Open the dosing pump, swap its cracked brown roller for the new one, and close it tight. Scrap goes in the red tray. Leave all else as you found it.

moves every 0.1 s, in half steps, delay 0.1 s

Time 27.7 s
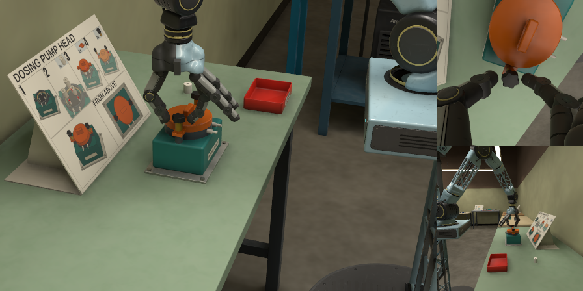C529 R481674604500600500599500485037t500469676i530624657m500529678r470624658e553530656

R500500500502594501500
R502498501500594500500
R499498502500596500500
R500500500501596498500
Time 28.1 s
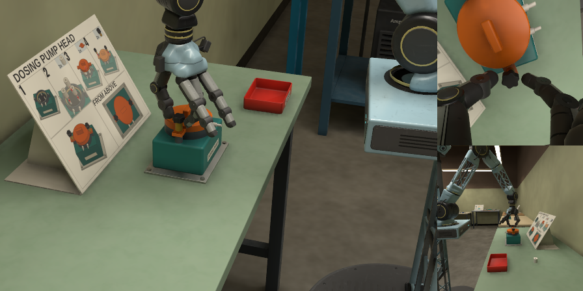C529 R481674604500600500563500423037t500469676i530624657m500529678r470624657e556526646

R501500498501594498500
R500500500502594501500
R500498500502594501500
R500500500500592500500
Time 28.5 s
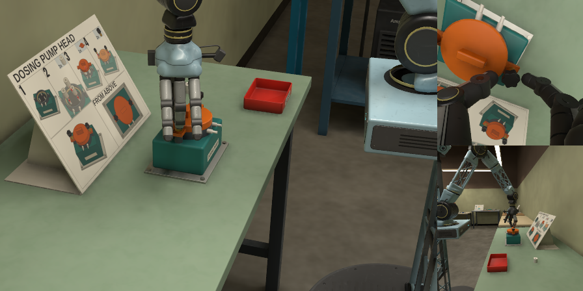C529 R481674604500600500495500400037t500469676i530624657m500529678r470624657e557524637

R499500502500590500500
R502500501500590500500
R501498498500590500500
R500500500503590499500
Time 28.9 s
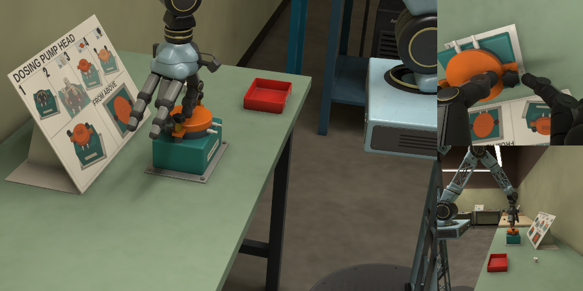C529 R481674604500600499432499427037t500469676i530624657m500529678r470624657e559523630

R500500500503590499500
R500500500500590500500
R502498501500590500500
R502500501502590501500m500499500
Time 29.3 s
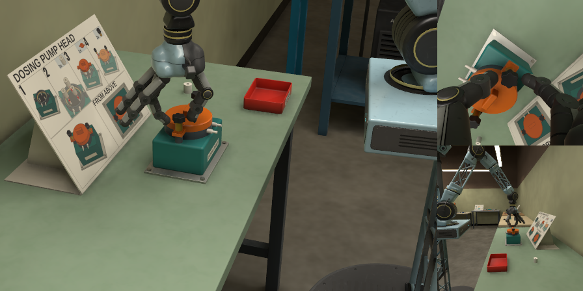C529 R481674604500600500401500488037t500469676i530624657m500529678r470624657e560522624

R500500500502590501500t500504500m500496500
R500500500500590500500t500505500m500495500
R500498500500576500500m500495500
R500500500502540501500t500505500m500495500
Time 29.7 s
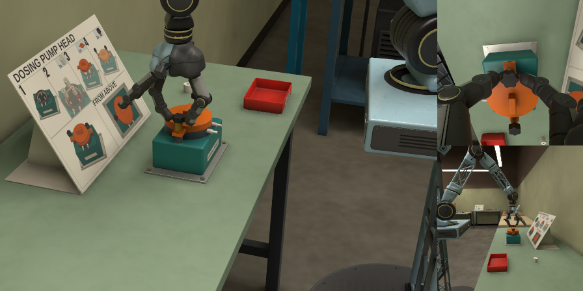C529 R481674604500600500414500551029t500472676i530624657m500524678r470624657e561522618

R500500500500496500500t500502500m500498500
R500500500500450500500t500509497i500497503m500486495r500496503
R499500502500418500500t500516494i500493506m500475489r500493506
R500500500500408500500t500518493i500493506m500473488r500492506
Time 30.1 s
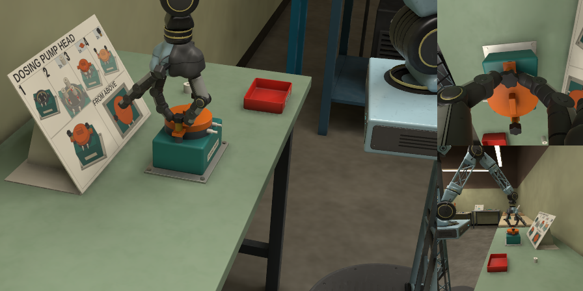C529 R481674604500600500403500524023t500475675i530622659m500521677r470621660e560522620

R500498500498408499500t500517494i500492506m500475490r500492506
R502498501498410499500t500516495i500492506m500477491r500492506
R502498501500410500500t500515495i500492506r500492505
R499498502500408500500i500492505m500477491r500492505
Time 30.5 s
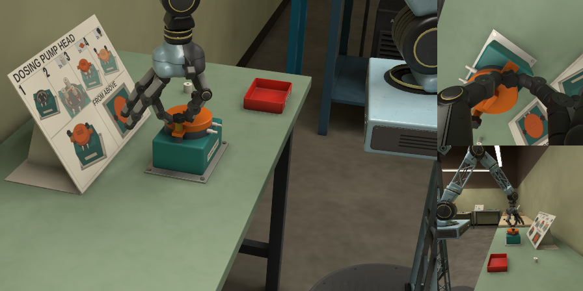C529 R481674604500600500411500455023t500476675i530612667m500521677r470611667e559523626

R499498502498408499500t500513495i500492505m500478491r500492505
R499498502498410499500t500512496i500492505m500480493r500492505
R500498500500410500500i500492505r500492505
R500498500500410500500i500493504m500481493r500491504
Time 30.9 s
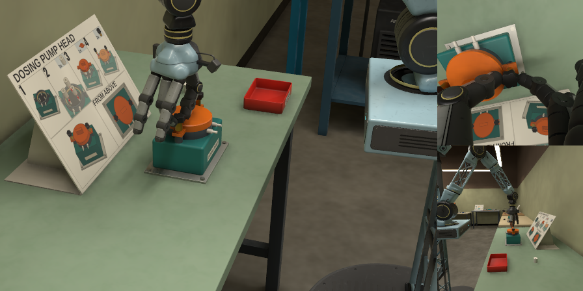C529 R481674604500600500461500408023t500476675i530603673m500522678r470602673e558523633

R499498502498408499500t500511496i500496502r500493503
R499498502498406499500m500482493
R499498502500406500500t500510497i500499500m500483494
R499500502500406500500i500498500
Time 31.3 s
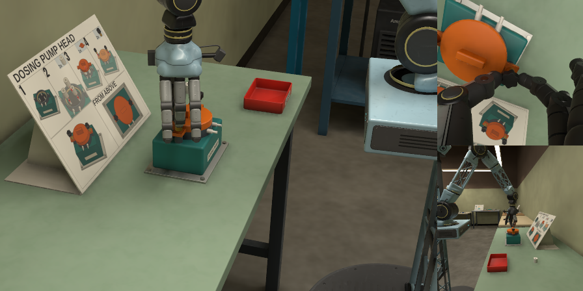C529 R481674604500600500531500405023t500476675i530598675m500522678r470595676e556525641

R499500502500406500500i500498501
R499498502497406501500i500497501m500484494
R499500502498406499500t500509497m500484494
R499500502500406500500m500485495
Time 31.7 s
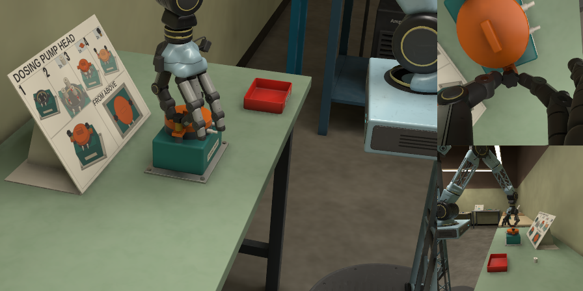C529 R481674604500600500586500449023t500476675i530595676m500522678r470595676e554528650

R500500500499404502500t500508497
R499500502499404502500m500485495
R499500502500406500500
R500500500500408500500t500507498m500487496
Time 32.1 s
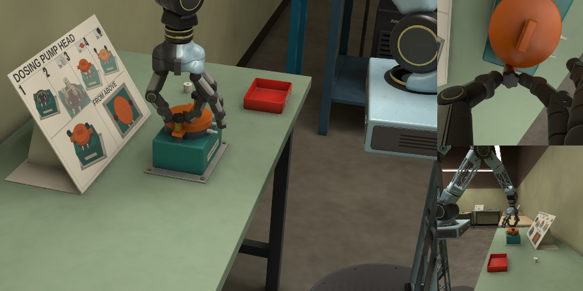C529 R481674604500600500598500520023t500476675i530594676m500522678r470595676e552532659

R499498502498438499500t500503499m500495498
R499498502498476499500t500499500m500501500
R500500500500496500500
R500500500t500499500
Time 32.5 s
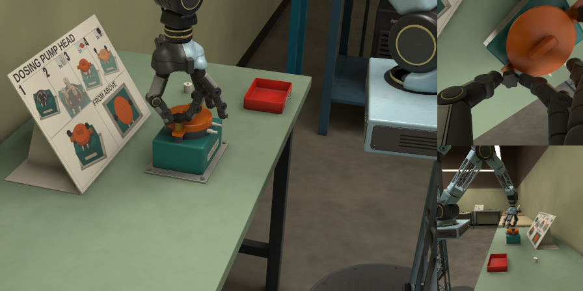C529 R481674604500600500588500547027t500474676i530594676m500524678r470595676e551534664

Rt500499500m500501500
Rt500498500m500502500
Rt500495500i500507497m500505500r500507497
Ri500518490r500516491
Ri500520489r500517491
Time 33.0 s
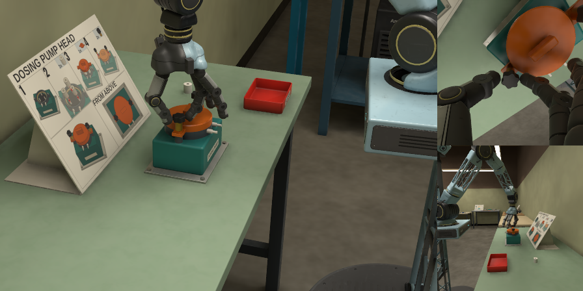C529 R481674604500600500588500547034t500471676i530601673m500528678r470602673e551534664

R500500500500504500500i500518488m500501500r500516490
R500500500500536500500i500513490r500514490
R500500500500574500500i500509492r500511491
R502498501502592501500i500506495
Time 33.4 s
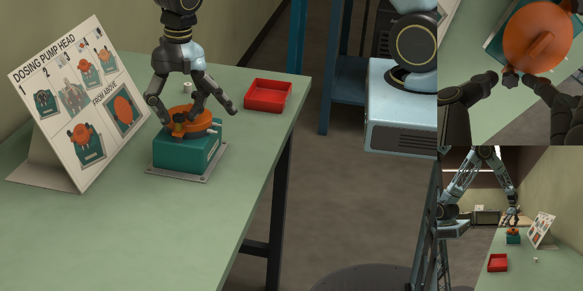C529 R481674604500600500598500520037t500469676i530621660m500529678r470620661e552532660

R502498501502596501500
R500500500500596500500i500502499r500502498
R500500500500594500500
R500498500500594500500
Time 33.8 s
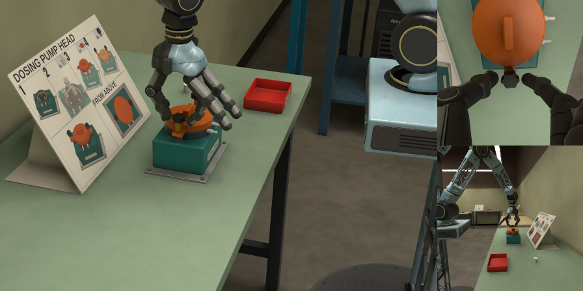C529 R481674604500600500586500449037t500469676i530625657m500529678r470624657e555527649

R500498500501594498500
R500500500501594498500i500501499
R500500500502594501500
R500500500502594501500i500502498
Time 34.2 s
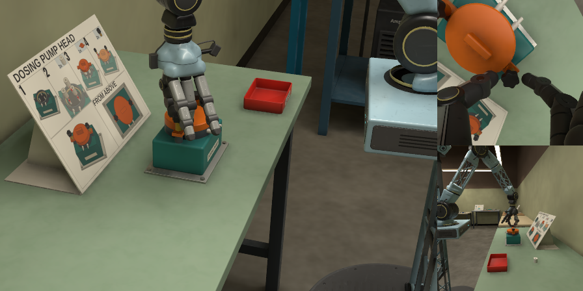C529 R481674604500600500530500405037t500469676i530623658m500529678r470625657e557525640

R500500500500594500500
R499500502500594500500
R502498501502592501500
R500498500502590501500
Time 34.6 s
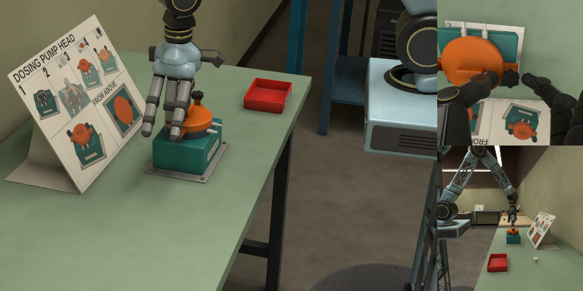C529 R481673604500600500459500409037t500469676i530623659m500529678r470625657e558523633

R500500500500590500500
R500500500500590500500
R502500501501590498500
R500500500500590500500
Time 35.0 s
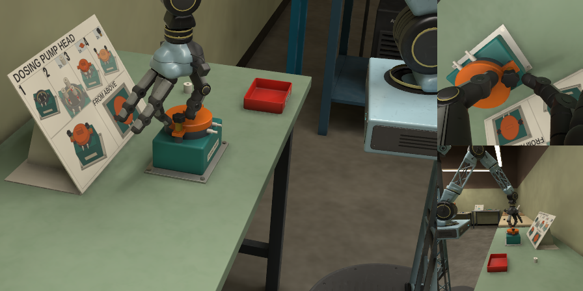C529 R481674604500600500410500456037t500469676i530623659m500529678r470625657e559523626

R500500500500590500500
R500498500502590501500t500501500i500502498m500498500
R500500500502590501500t500505500m500494500
R500500500500590500500
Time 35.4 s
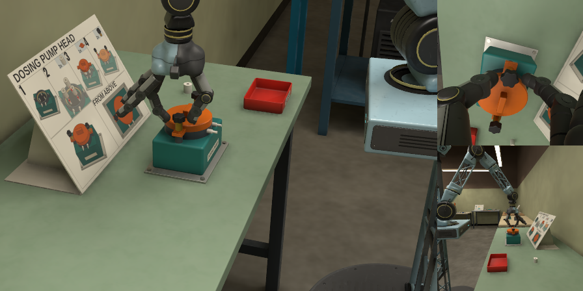C529 R481674604500600500403500524034t500470676i530622659m500527678r470625657e561522620

R500500500500570500500t500505500m500494500
R500500500500532500500t500502500m500499500
R500498500500486500500t500505498i500501499m500492497r500498502
R500496500500442500500t500510497i500498502m500484494r500494505
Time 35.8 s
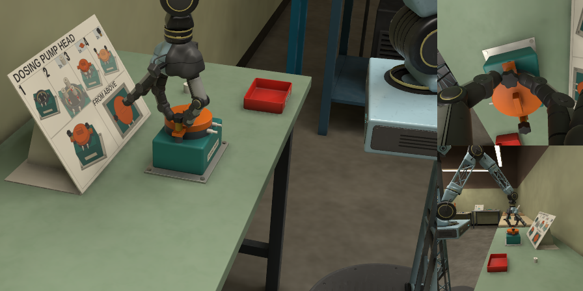C529 R481673604500600500413500549026t500474676i530622660m500523678r470624657e561522618

R500496500500416500500t500514495i500494505m500478491r500493506
R502496501500408500500i500492506m500478491r500492506
R502496501500410500500t500515495i500492506m500478491r500492506
R501496503500410500500t500513496i500494504m500479492r500492506
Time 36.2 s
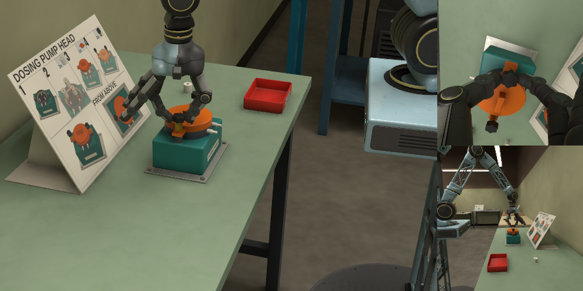C529 R481673604500600500401500484023t500475675i530611668m500521678r470615664e560522623

R499496502498410499500i500498501m500480493r500492505
R499496502498410499500t500512496m500481493r500492505
R499496502500408500500t500511496i500502498m500482493r500492505
R500496500500408500500t500510497m500483494r500492505
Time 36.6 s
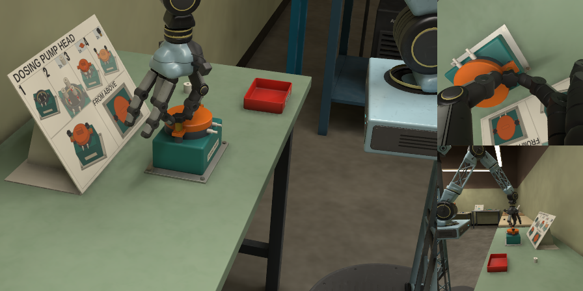C529 R481673604500600500435500424023t500475676i530603673m500521678r470606670e559523629

R499496502498408499500t500509497m500484494r500492504
R499496502498406499500m500485495r500492504
R499498502500406500500t500508497m500486495r500494503
R499498502500406500500m500487495r500496502
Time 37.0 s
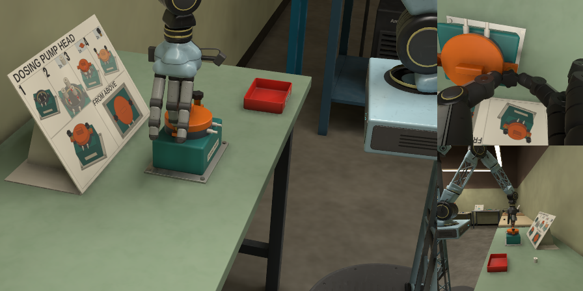C529 R481673604500600500501500400023t500475676i530602674m500522678r470597675e558524637

R499496502500406500500
R499498502500406500500t500507498e492510544
R499498502497408501500i500506496m500486495
R499496502498408499500
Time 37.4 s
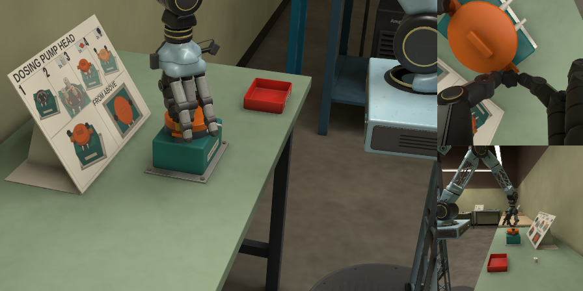C529 R481673604500600500567500425024t500475676i530602674m500522678r470595676e556526646

R500498500500406500500t500508498m500485495
R500498500500406500500
R499496502497404501500t500507497m500486495
R499498502498404499500t500506498m500487496
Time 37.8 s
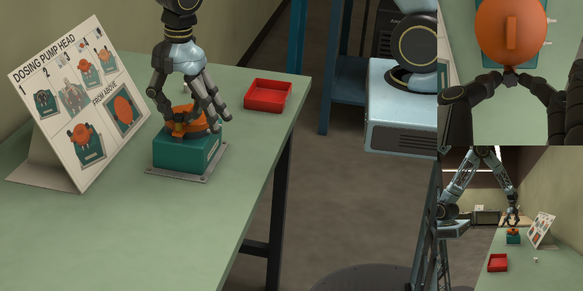C529 R481673604500600500599500489024t500476676i530603674m500522678r470595676e553530655

R499498502500432500500m500488496
hold
R501500498500496500500
hold
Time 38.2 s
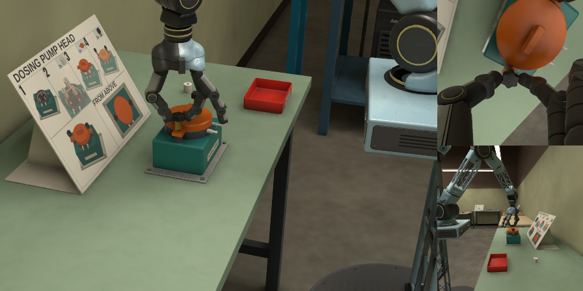C529 R481673604500600500598500519024t500475676i530603674m500522678r470595676e552532660

hold
R501486498
R500464500
R493454515500516500500
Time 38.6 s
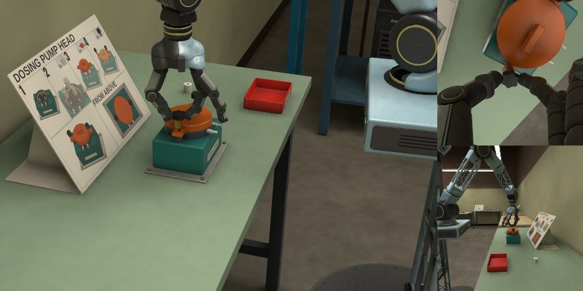C529 R481669604500600500598500519024t500475676i530603674m500522678r470595676e555530660

R483458532500538500500
R469478551500564500500
R458498571500586500500
R456510578500594500500
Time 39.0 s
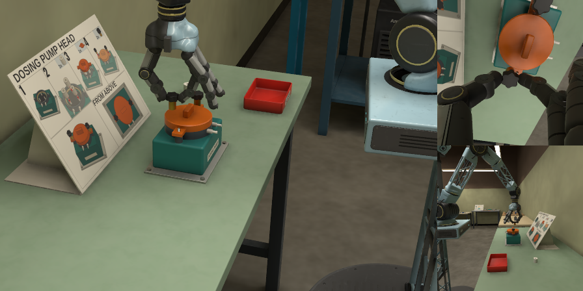C529 R475664614500600500596500474024t500475676i530603674m500522678r470595676e558528658

R455514580500596500500
R458512579502596501500
R460512579502596501500
R467512576502596501500
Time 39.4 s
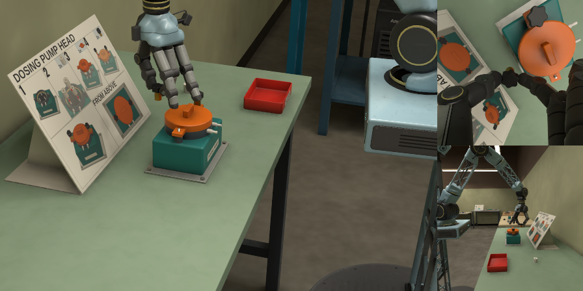C529 R465667632500600499553500415024t500475676i530603674m500522678r470595676e555529657

R477512572502596501500
R490512568502596501500
R502512566502596501500
R513512563502596501500
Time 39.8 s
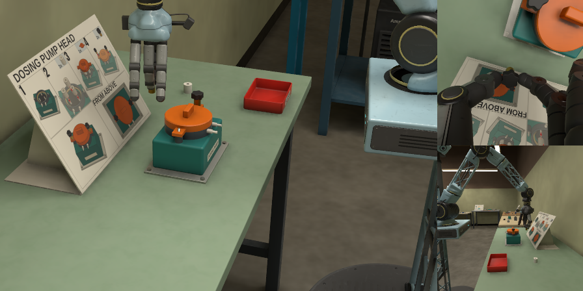C529 R463670647500600500482500402024t500475676i530603674m500522678r470595676e553530655

R523512560500596500500
R537512556501596498500
R545512555503598499500
R557512550502596501500
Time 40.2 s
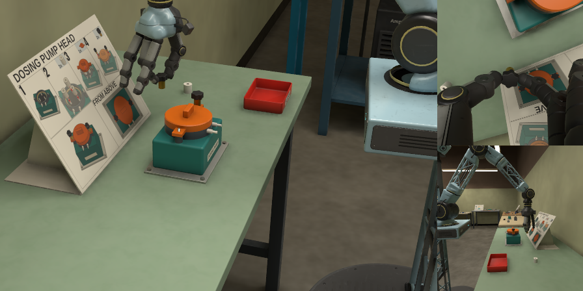C529 R470673660500600500420500440024t500475676i530603674m500522678r470595676e556527652

R569510547502596501500
R576510545500596500500
R579512542501596498500
R578514544501596498500
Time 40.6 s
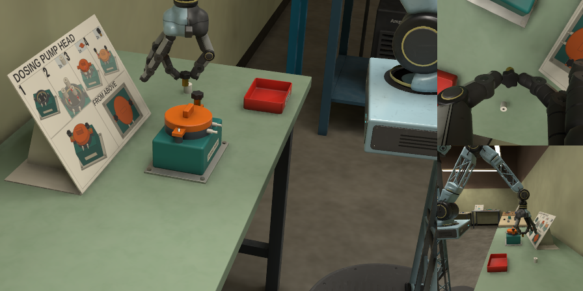C529 R486675670500600500401500511024t500475676i530603674m500522678r470595676e562523648

R577516542501596498500
R566528536501582498500
R552548527501562498500
R532570517501538498500
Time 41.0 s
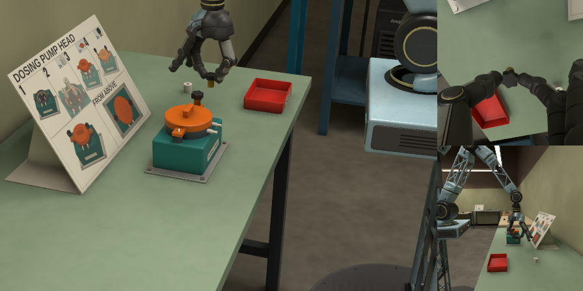C529 R500682678500600500425500567024t500475676i530603674m500522678r470595676e564522647

R516584509
R505576504
R500558500
R501538498
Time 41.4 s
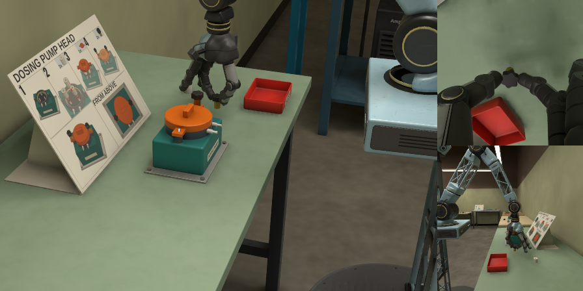C529 R502698679501600499430501571024t500475676i530603674m500522678r470595676e553529652

R501524498501500503500
R502512501
Rt500505498m500489496
Rt500502499i500502499m500495499
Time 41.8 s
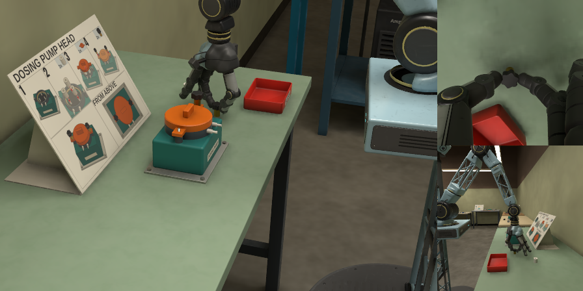C529 R502702679500600500430500571024t500475676i530603674m500522678r470595676e551531653

Rt500501500i500501500m500501500
Rt500499500
Rm500501500
Rt500499500i500499500m500501500
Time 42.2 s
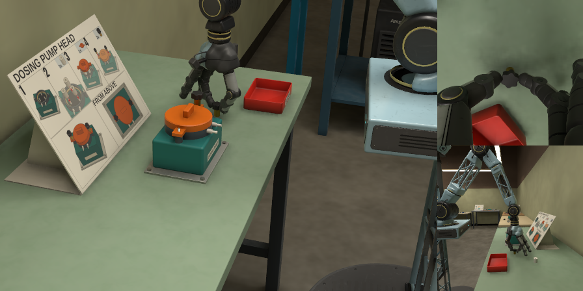C529 R502702679500600500430500571027t500474676i530603673m500523678r470595676e551531653

Rt500498500i500504498m500503500r500505497
Rt500494500i500507496m500506500r500510495
Rt500494500i500514490m500506500r500517491
Rt500496500r500516490
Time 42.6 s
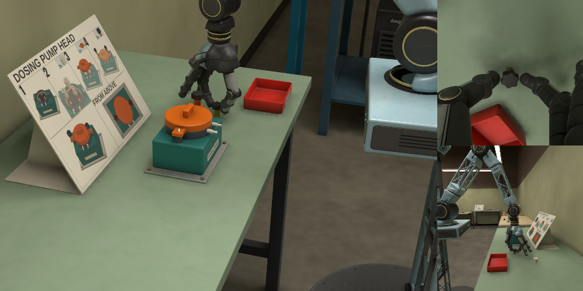C529 R502702679500600500430500571036t500469676i530610669m500528678r470605671e551531653

Ri500506495r500516489
Ri500512490r500513490
R500498500i500514489r500510493
R500484500
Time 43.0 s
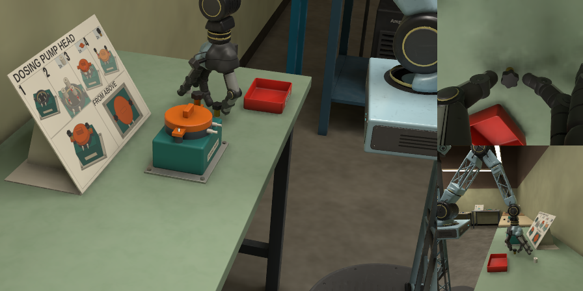C529 R502702679500600500430500571039t500468676i530616664m500530678r470622659e551531653

R500464500t500499500i500507494r500502498
R499444496t500498500i500505496m500501500
R499432491500506500500r500502498
R494440481501534498500r500504496
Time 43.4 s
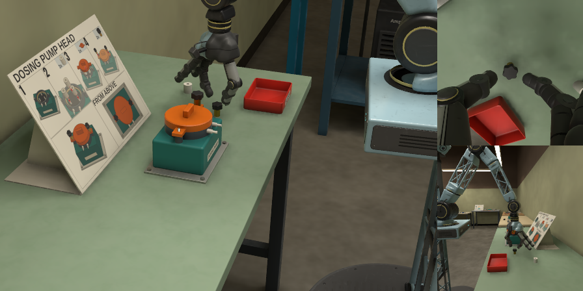C529 R502690679499600500431499572041t500467676i530624658m500531678r470621660e559525649

R489456469501566498500i500501499
R486466460501580498500
R488468458500580500500r500503497
R488470458500578500500
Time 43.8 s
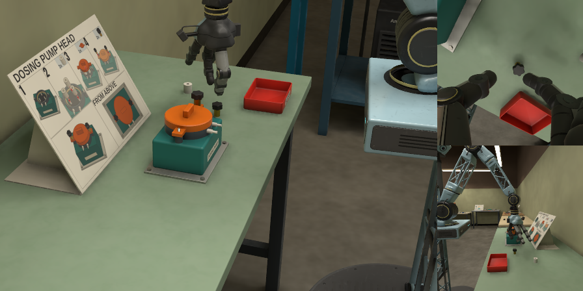C529 R500682671500600500479500598042t500466676i530625657m500531678r470621660e562522637

R488472458500576500500
R486470458500576500500
R488468458500576500500r500503497
R490470461501574498500
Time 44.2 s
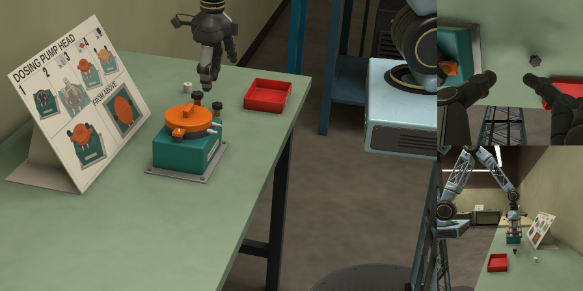C529 R497675662499600500538500593042t500466676i530625657m500531678r470621661e566519627

R488472460501574498500
R488472460500574500500r500503497
R490470461500574500500e519492473
R490470461500574500500r500503497
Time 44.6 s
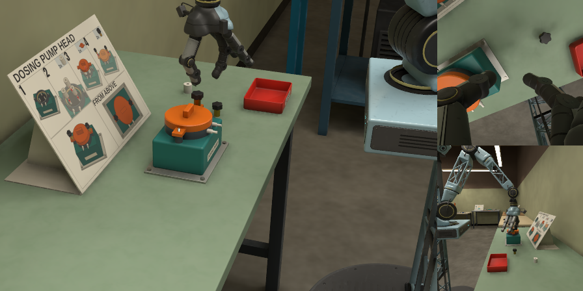C529 R495669653500600500582500557042t500466676i530625657m500531678r470619662e569518619

R488472460500574500500r500503497
R488472458500574500500r500503497
R488472460500574500500r500503497
R489472463500572500500
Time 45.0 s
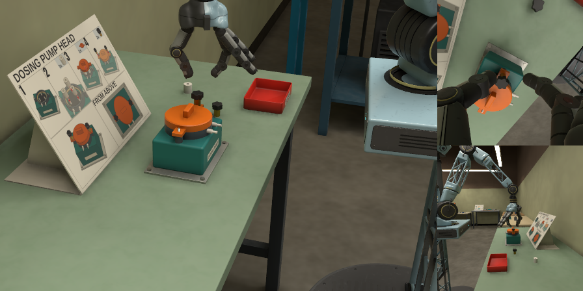C529 R492662644500600500600500504042t500466676i530625657m500531678r470616664e573517612

R492484472500554500500
R497496484501532498500
R497500491499522497500r500506495e493508470
R497500491500522500500e489514450
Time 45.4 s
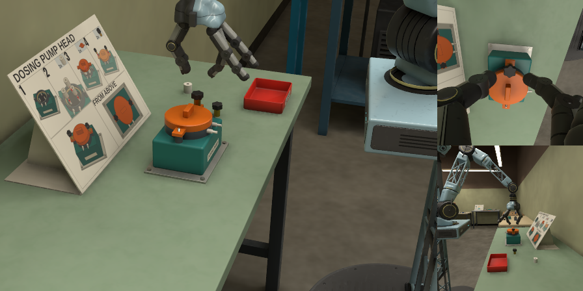C529 R491660640500600500596500473042t500466676i530625657m500531678r470616665e574518606

R497500489500522500500e488520433
R499500491500522500500r500505496e487526424
R496510492500516500500r500505496e482528431
R497526491r500505496e474530443
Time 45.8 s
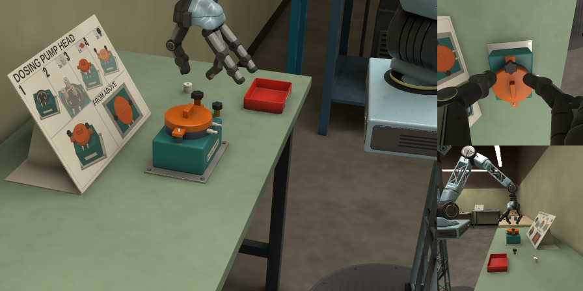C529 R491661637500600500591500458042t500466676i530625657m500531678r470620661e571523591

R497528495r500504496e478522464
Re490508486
hold
hold
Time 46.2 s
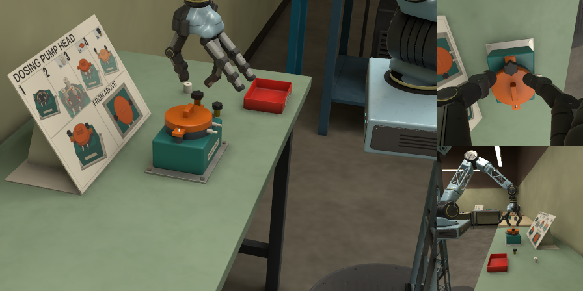C529 R490664637500600500591500458042t500466676i530625657m500531678r470624657e567526587

R500502500500498500500t500501500m500499500
R500504500500488500500m500498499e497506491
R502508501500476500500t500505499i500498502m500493498r500498502e494510486
R503514499500462500500t500502500i500500499m500498500r500501500e494502500
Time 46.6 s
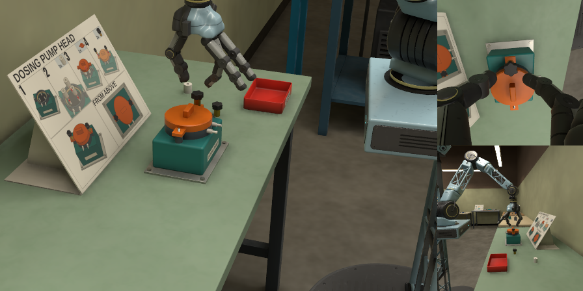C529 R490665636500600500594500466039t500467676i530624657m500529678r470624657e567527585

R502520501500454500500t500503499i500499500m500496499r500500501
R501530503500466500500t500501500i500501499m500502501r500501499
R502536501499482502500i500503497
R501532498i500503497r500501499
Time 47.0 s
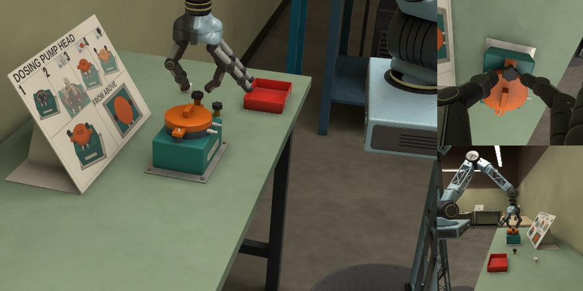C529 R491672636500600500600500491035t500469675i530621660m500528678r470625657e563527588

R500522500500498500500t500501500i500503497m500499500
R500512500t500504500i500504496m500495500
R500504500
Rt500504500m500495500
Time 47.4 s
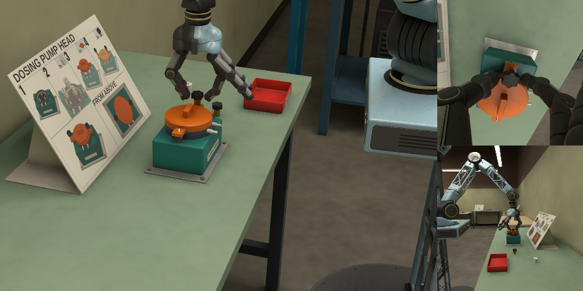C529 R491675636500600500600500492030t500472676i530620661m500525678r470625657e561529588

R500500500500494500500t500504500m500496500
R500500500500458500500t500503499m500494498r500499501
R500498500500420500500t500511496i500501499m500481492r500494505
R501498503499404502500t500519493i500497502m500470487r500493506
